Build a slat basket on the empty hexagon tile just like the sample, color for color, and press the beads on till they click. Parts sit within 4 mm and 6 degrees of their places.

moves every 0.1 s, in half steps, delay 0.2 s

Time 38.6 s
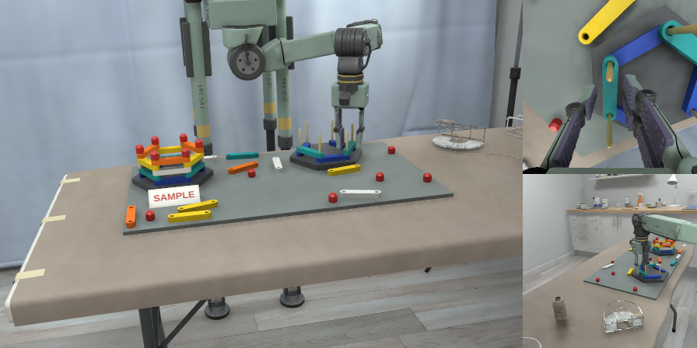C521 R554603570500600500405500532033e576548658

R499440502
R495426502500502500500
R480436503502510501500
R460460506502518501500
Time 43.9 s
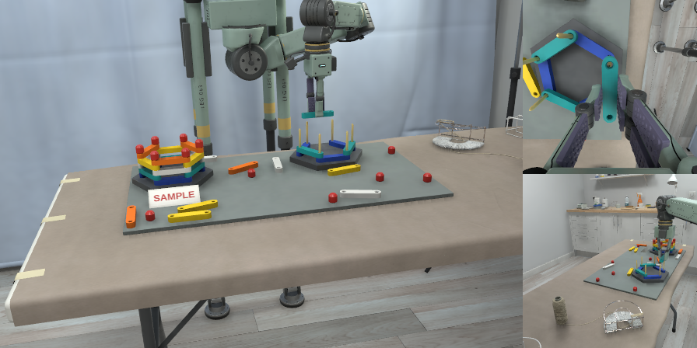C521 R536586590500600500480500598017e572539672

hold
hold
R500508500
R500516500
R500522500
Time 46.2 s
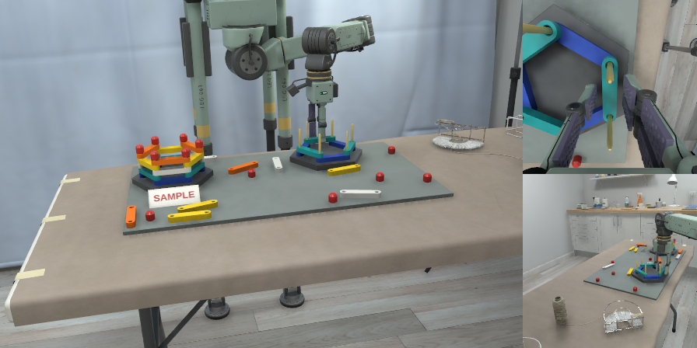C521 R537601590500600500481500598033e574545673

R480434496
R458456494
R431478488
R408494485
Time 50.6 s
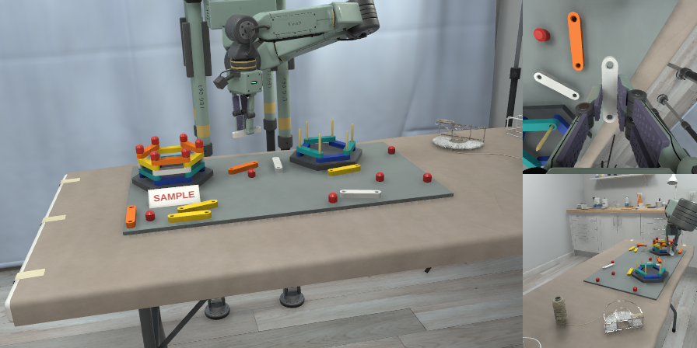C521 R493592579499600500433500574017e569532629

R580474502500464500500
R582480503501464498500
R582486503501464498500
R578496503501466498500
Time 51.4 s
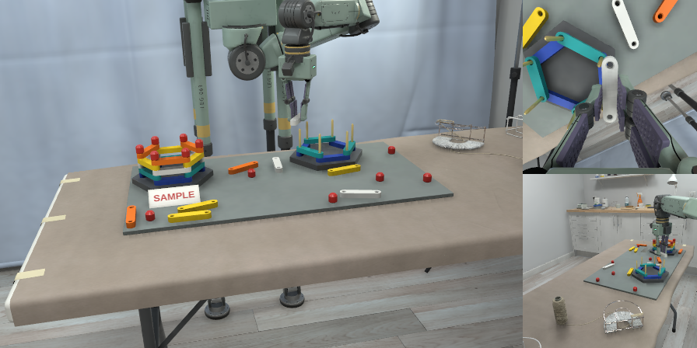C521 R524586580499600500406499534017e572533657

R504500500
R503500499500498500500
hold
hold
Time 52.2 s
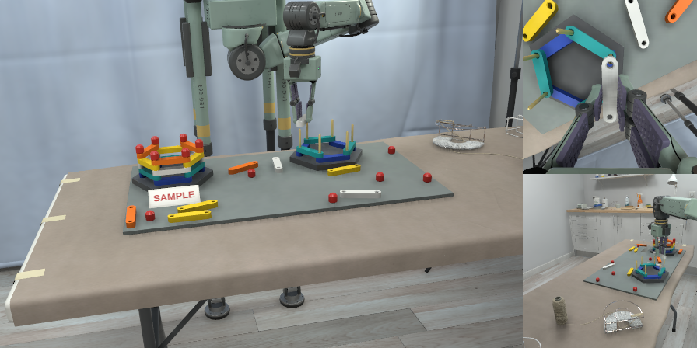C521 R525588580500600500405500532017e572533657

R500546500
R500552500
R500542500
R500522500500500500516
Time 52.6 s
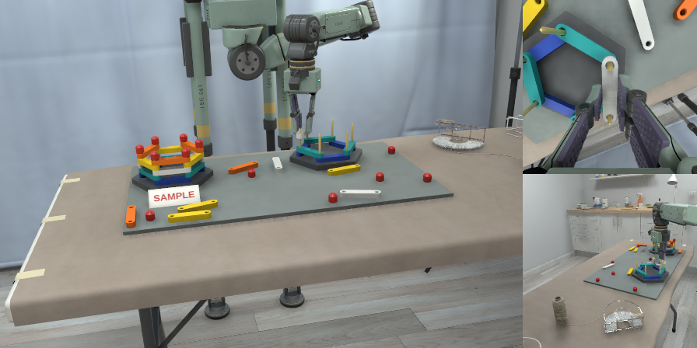C521 R525598580500600500405500532017e574537657

R500508500
hold
hold
hold
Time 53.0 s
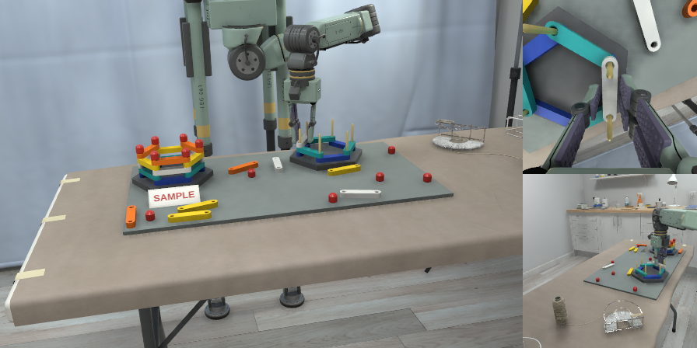C521 R525601580500600500405500532032e574539656

hold
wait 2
R500482500
R500460500
R499440497500498500500
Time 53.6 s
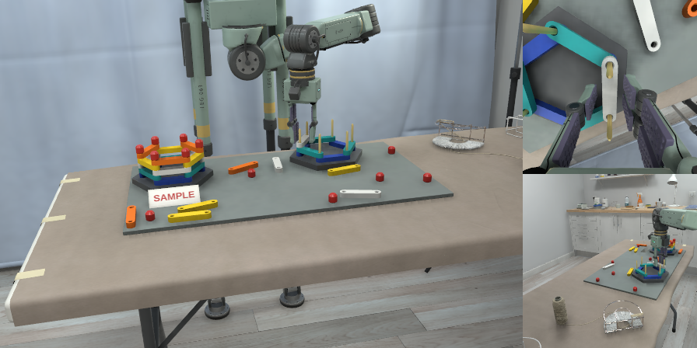C521 R525599580500600500405500532033e574538656

R491432491500496500500
R473448474500490500500
R455474458500480500500
R440494443500474500500e491490407
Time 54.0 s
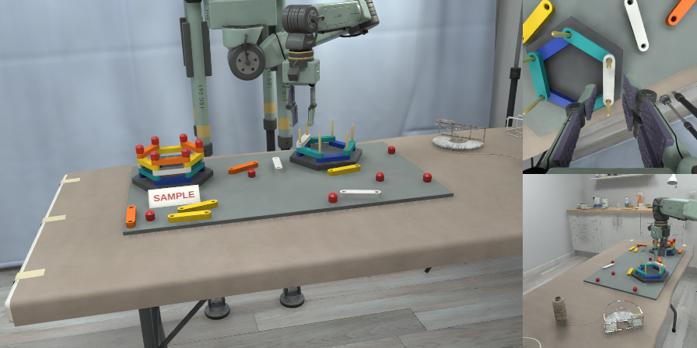C521 R523587578500600500404500529033e572531654

R439510440500472500500e495514400
R451538451499470502500e492516421
R467562469500470500500e493512449
R482572483500472500500
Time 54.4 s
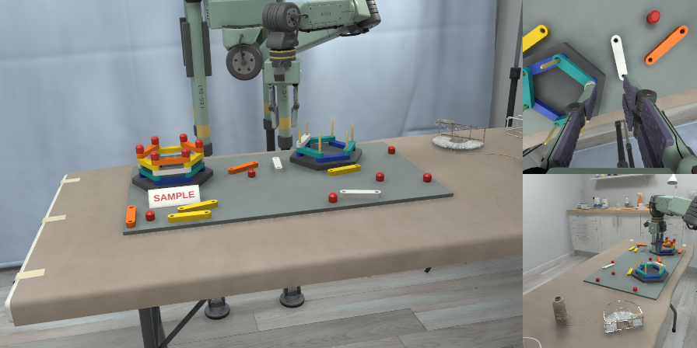C521 R511589566500600500400500508033e570531635

R490570490497476501500
R494550494497484501500
R496528498
R498510499500498500500
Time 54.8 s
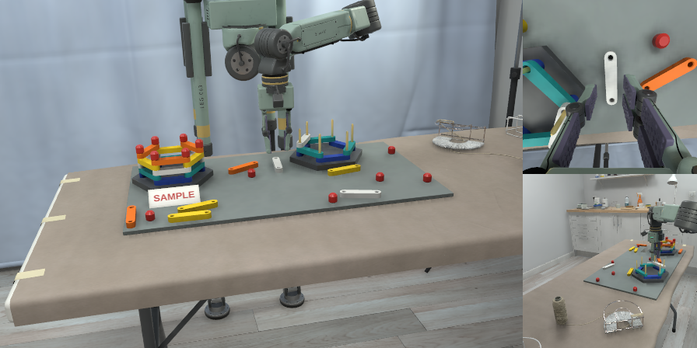C521 R508603564500600500400500491033e569534629

R500504500500498500500
hold
hold
hold
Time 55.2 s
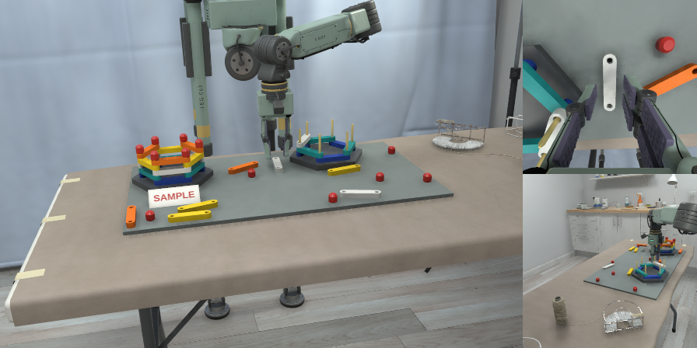C521 R508604563500600500401500489033e569534629

R500510500
R500520500
R500526500
R500528500500500500467
R500522500
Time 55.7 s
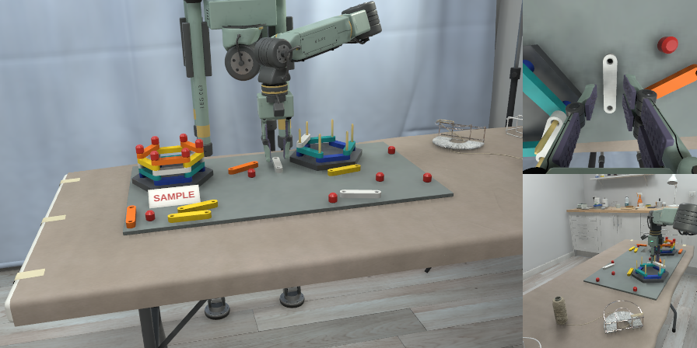C521 R508607563500600500401500489033e570536628

R500510500
R500504500
hold
hold
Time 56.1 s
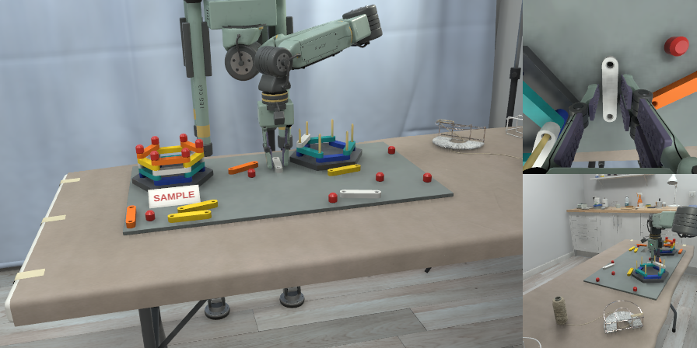C521 R508611563500600500401500489019e570537628

hold
hold
R500482500500498500500
R502458501500496500500
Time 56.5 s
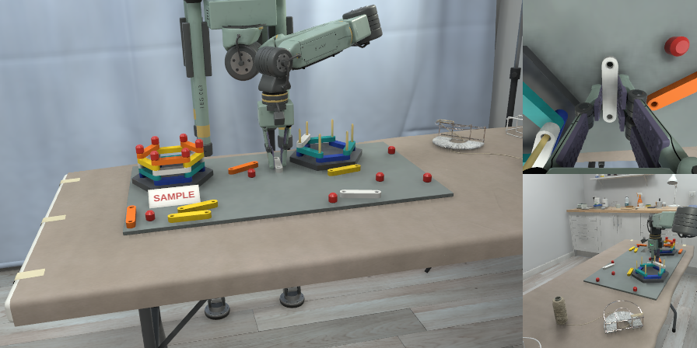C521 R508611563500600500401500489017e570537628

R505426503500488500500
R511406506500482500500e495464527
R518408509500476500500e502488526
R526424514502474501500e507500529
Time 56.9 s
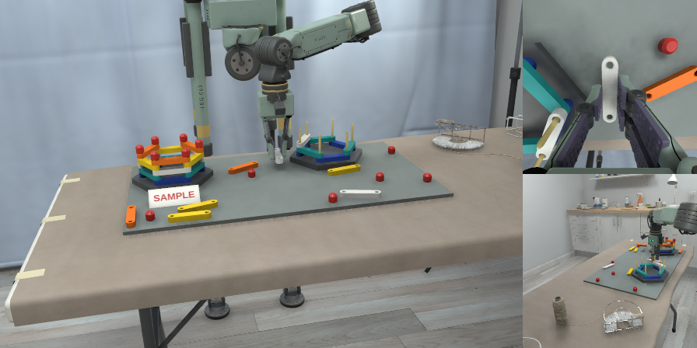C521 R508600564500600500401500483017e569531632

R550454525502474501500e511500551
R572478539500474500500e513504577
R586494546500472500500
R594500548503470499500
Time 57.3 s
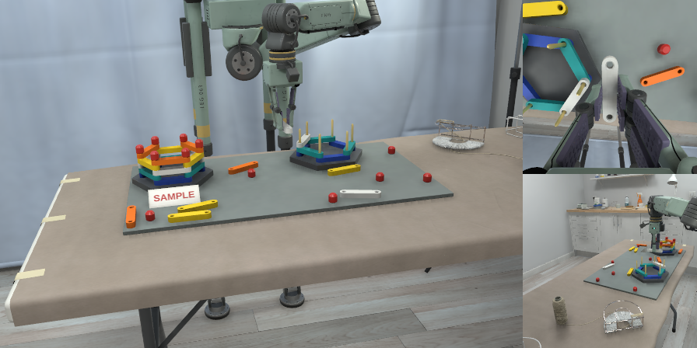C521 R517586568500600499406500465017e571531643

R598500550503470499500
R595502551501472498500
R588502547501474498500e491504581
R573506537501476498500e487494563
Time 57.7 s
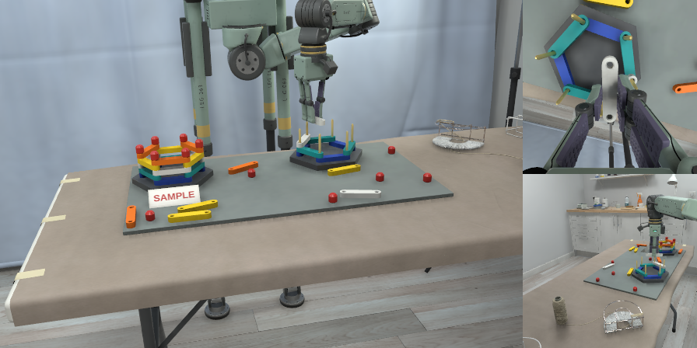C521 R537585578499600500416499446017e572534664

R547504523501484498500e491494538
R525502513e495498518
R509502505500498500500e499500506
R504502500
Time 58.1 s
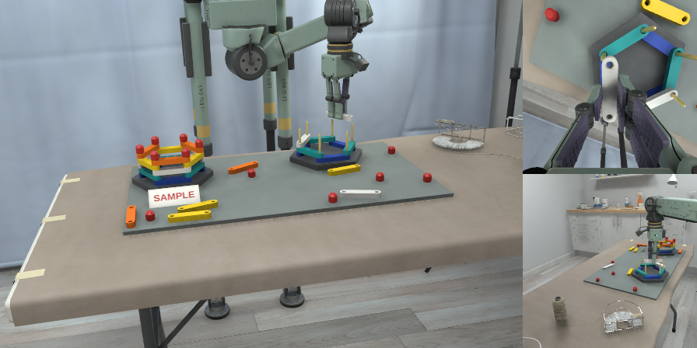C521 R550586585500600500425500434017e570534673

hold
R500500500
hold
hold
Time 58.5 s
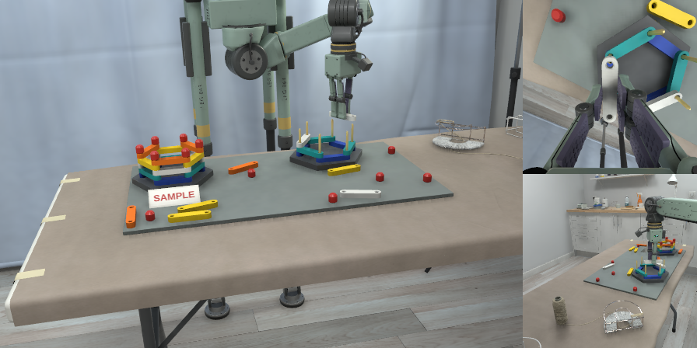C521 R551586586500600500425500434017e570534674

R500510500
R498520499
R498528499
R500534500
R500544500
R500550500
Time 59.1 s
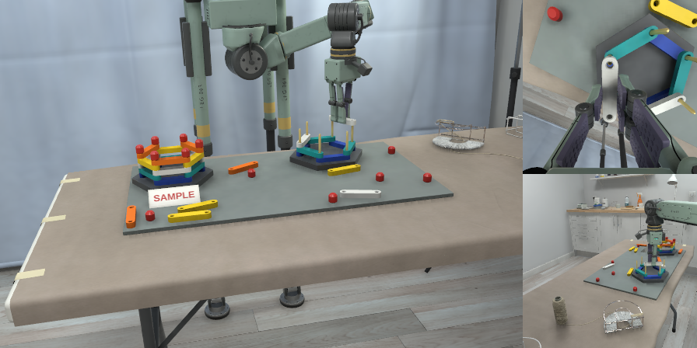C521 R551591585500600500425500434017e571536673

R500540500
R499522502500500500516
R500508500
hold
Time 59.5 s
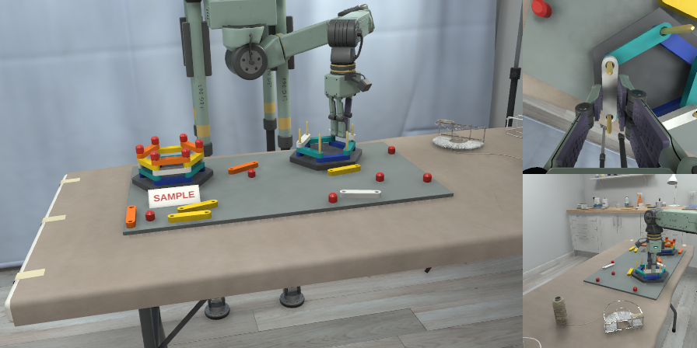C521 R551600585500600500425500434017e572540673

hold
hold
hold
hold
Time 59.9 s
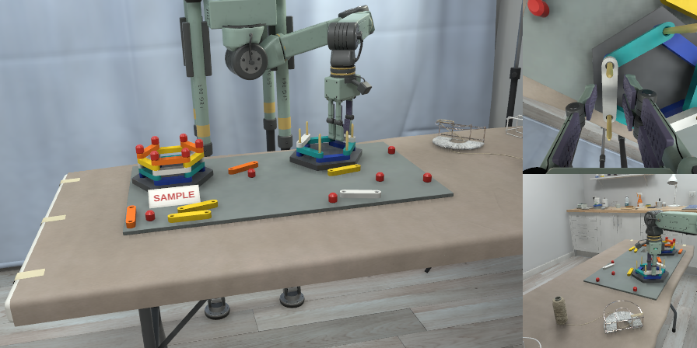C521 R551601585500600500425500434033e572540673

hold
R500482500
R500460500
R499440497
R499432488500498500500
R501448464500490500500
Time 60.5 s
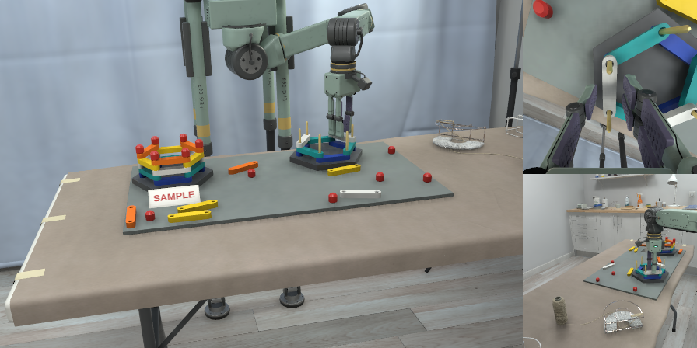C521 R551595585500600500425500434033e571536673

R502472437500482500500
R502490411500476500500
R502498399500472500500
R502500390500470500500
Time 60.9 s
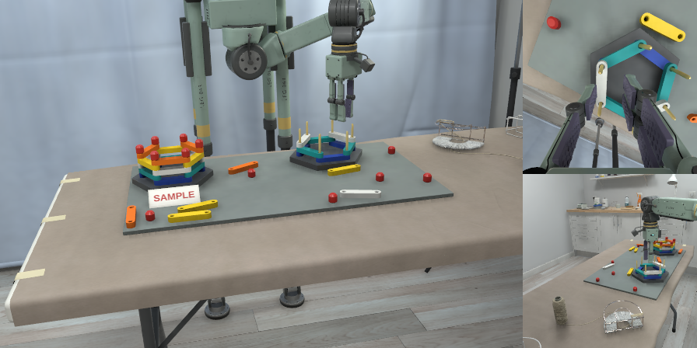C521 R551585576500600500431500427033e571531661

R502502390500470500500
R502514394498470499500
R502526394499470497500
R502540399499470497500e485526406
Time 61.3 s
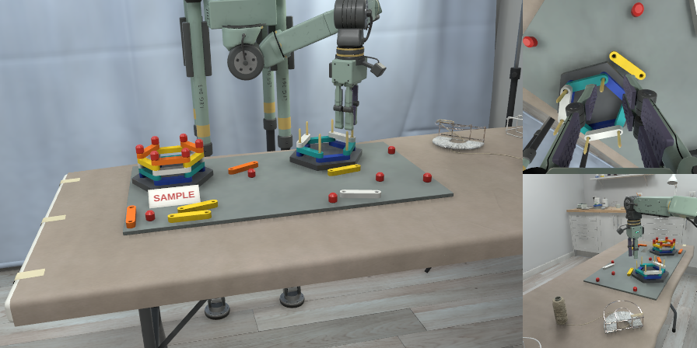C521 R551586553499600501449500414033e569529638

R502550399498470499500
R502554403498470499500
R502552406496470498500
R501546417496474498500
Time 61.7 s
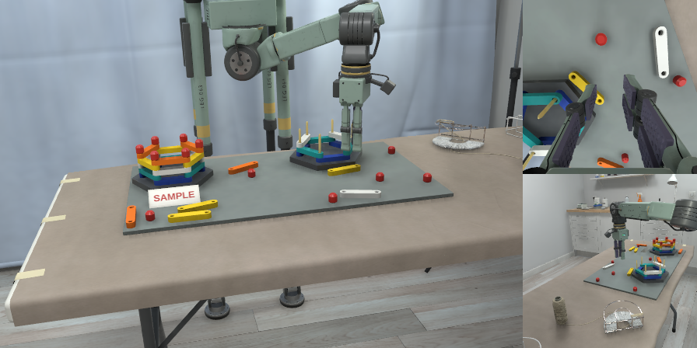C521 R552594531499600501469501405033e565535617

R504540429498478499500
R501526455498486499500
R502514476498492499500
R502506492
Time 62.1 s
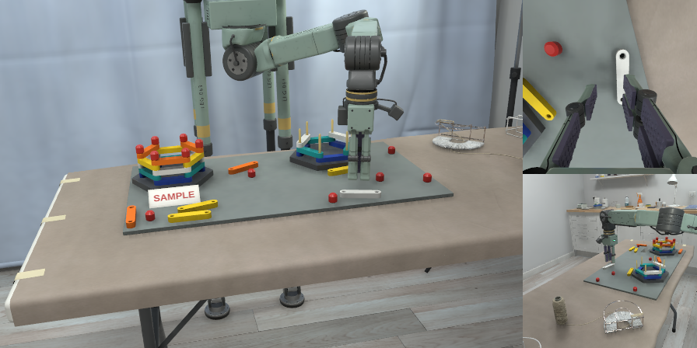C521 R552603514499600501487501401033e559541603

R502504496
hold
hold
hold
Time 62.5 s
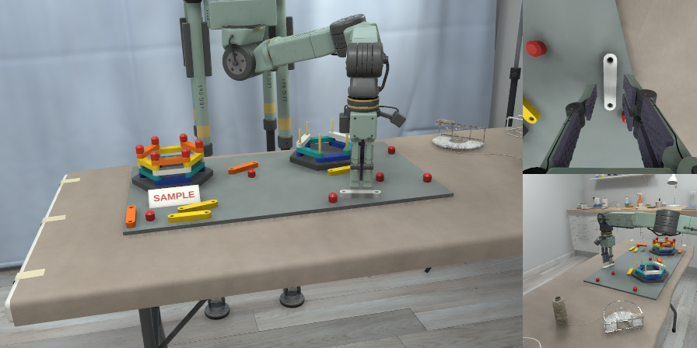C521 R552604512499600500489500401033e558541602

R500510500
R500520500
R500528500500498500500
R500526500500498500467
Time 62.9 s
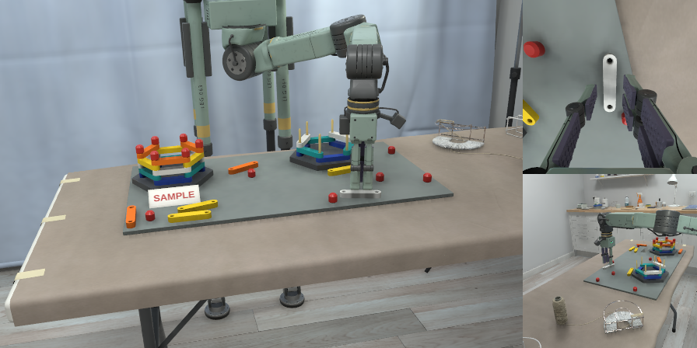C521 R552607512499600500489500401033e559542602

R497520501
R498512499
R500506500
hold
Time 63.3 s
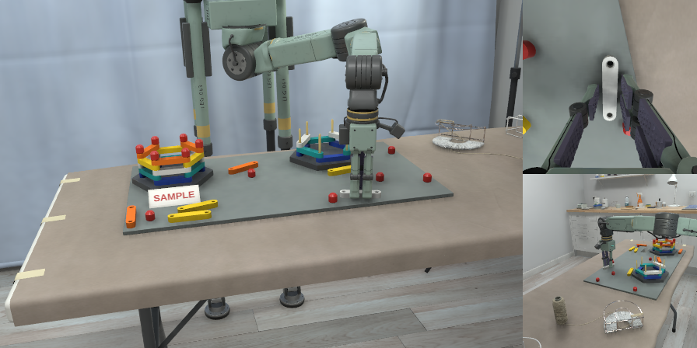C521 R552611512499600500490500401020e559544602

hold
hold
hold
R501482503
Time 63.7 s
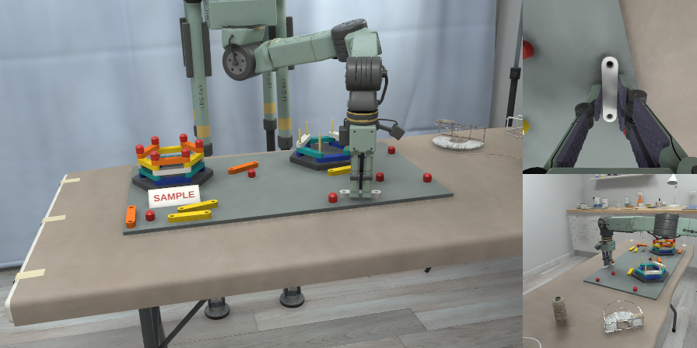C521 R552611512499600500490500401017e559544602

R498464508500498500500
R492450532500494500500
R488448557500490500500
R487448579500486500500
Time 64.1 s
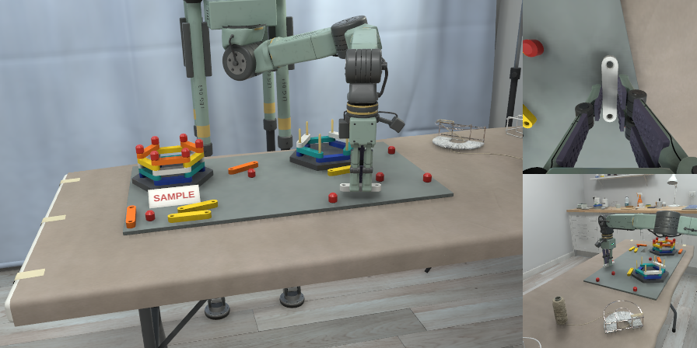C521 R551605515500600500492500400017e560540605

R483448591502484501500
R481452594502482501500e526472582
R480452596502482501500e527490580
R481456599504482502500e521486584
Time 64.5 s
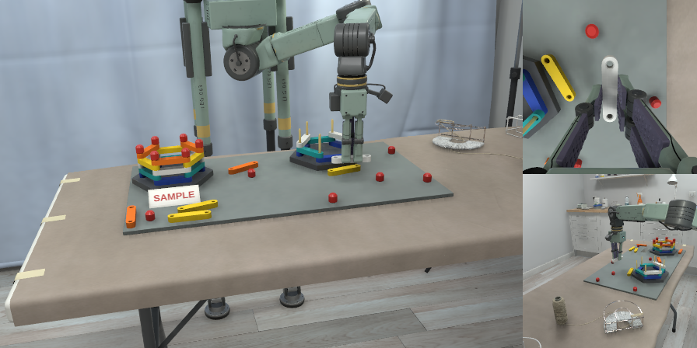C521 R548594533501600499503499400017e566531622

R480462596504484502500e517492579
R482478588502484501500e519514571
R486494572502486501500e515516560
R492504550
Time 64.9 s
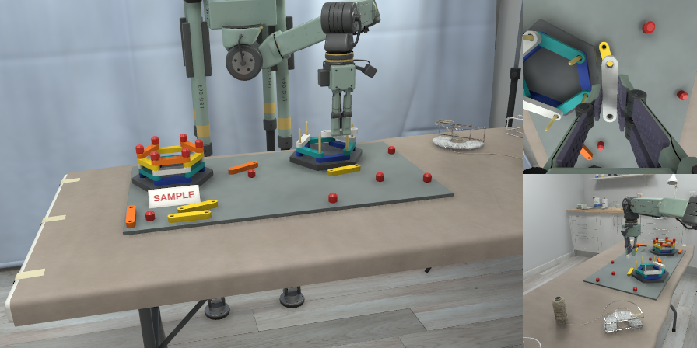C521 R544586553501600499515499401017e571531640

R496502525504496502500
R497502510
R498502504
hold
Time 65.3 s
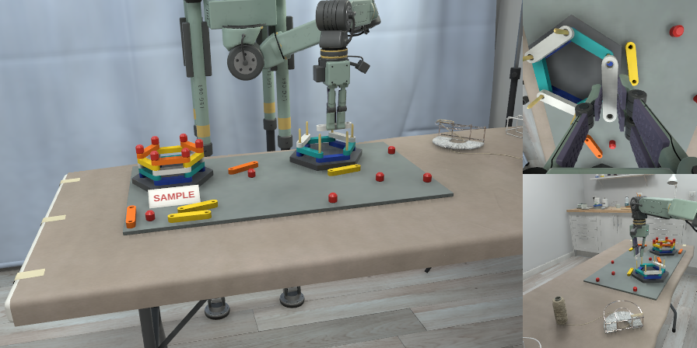C521 R543586560500600500520500402017e572532646

hold
hold
R500508500
R500518500
R500528500
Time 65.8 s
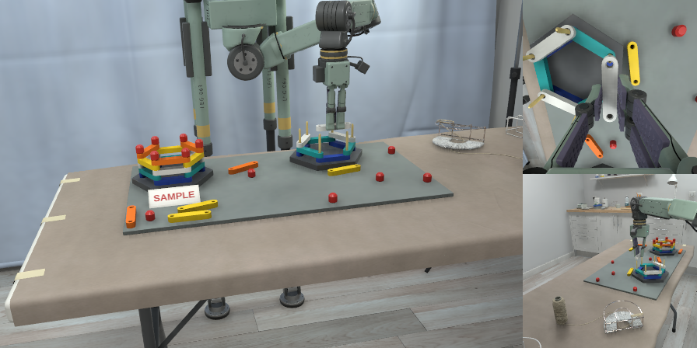C521 R543587561500600500520500402017e572532646

R500534500
R500546500
R499554502
R500540500
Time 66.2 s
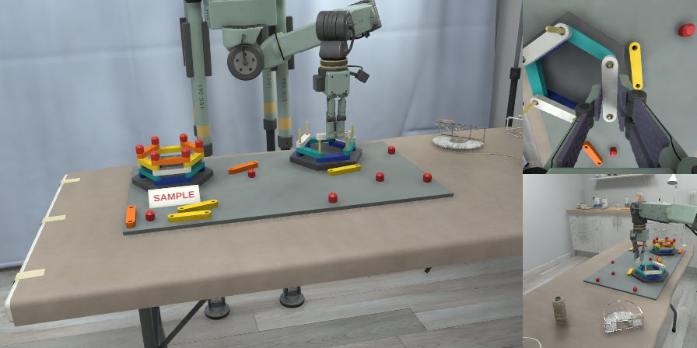C521 R543595561500600501520501402017e573535645

R500522500498500499516
hold
hold
hold
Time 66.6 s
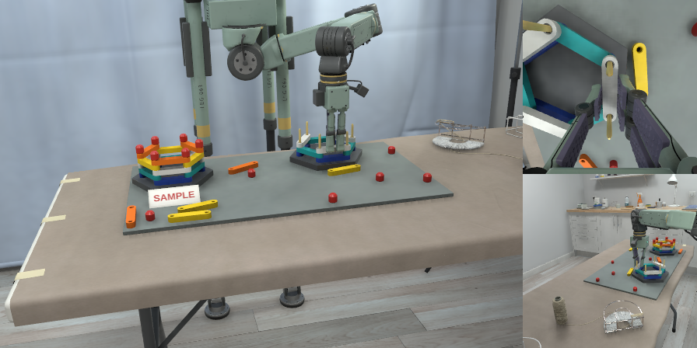C521 R543601561500600500520500402022e573538645

R500500500
hold
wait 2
R500484500
R500466500
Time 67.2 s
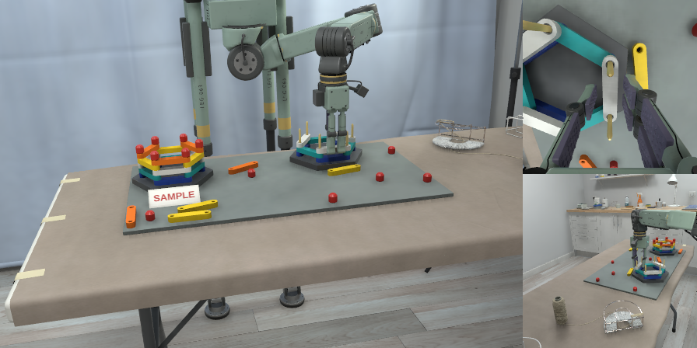C521 R543601561500600500520500402033e573538646

R501446498
R501434494
R501444478500496500500
R500468462500490500500
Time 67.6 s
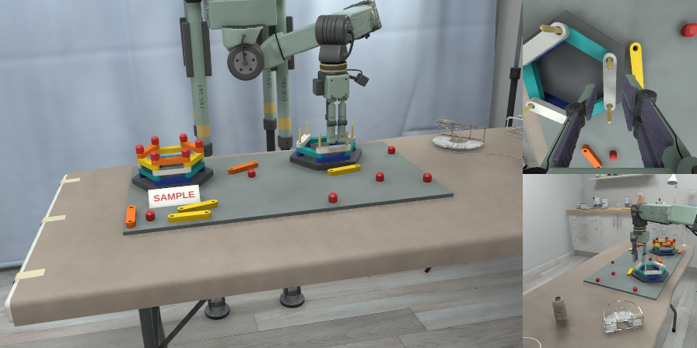C521 R543590560500600500520500402033e572532646

R501494446502486501500
R501518444500482500494
R500548457500482500500e501524460
R501566478500484500500
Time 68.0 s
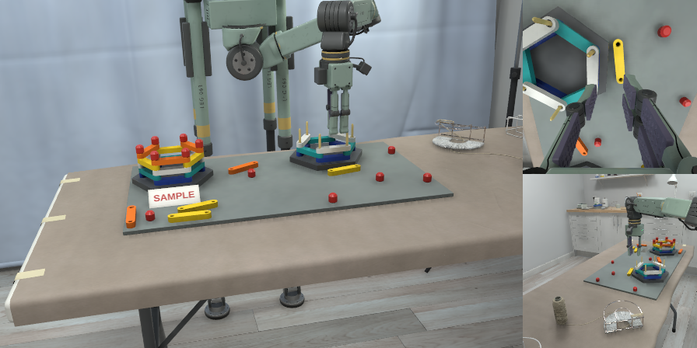C521 R543588550500600500529500404032e570531636

R500572491498490499500
R499562497498496499500
R500542500
R500522500
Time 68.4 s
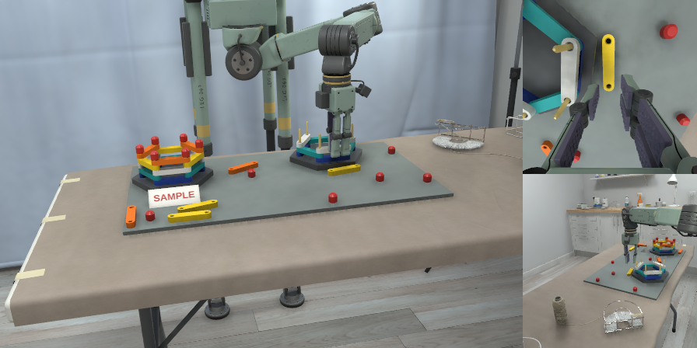C521 R543601547500600500537500407027e571537632

R500508500
hold
hold
hold
